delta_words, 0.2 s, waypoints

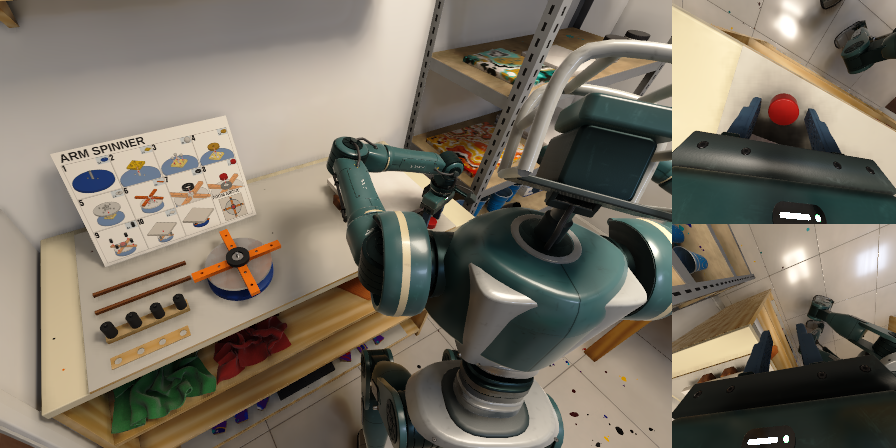R 594 582 724, 0 100 -1, 39 -1 -92, 34. L 333 744 768, 0 100 0, -70 0 -71, 62. Base. Camera 771, 4 71 70, 100 -5 0

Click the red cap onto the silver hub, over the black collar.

L down 3 tipaway 0 B500500500
